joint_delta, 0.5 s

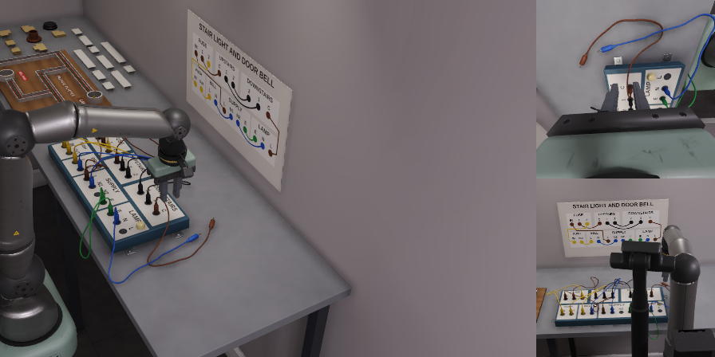R joints 5 0 2 106 5 75 84, 432 1 138, -1 9 -100, -100 -3 0, 25. Torso joints 341. Base. Camera -151 -1177 1168, 49 64 -59, 83 -55 9

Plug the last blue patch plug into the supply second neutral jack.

R570475428592688373629500 B500500500
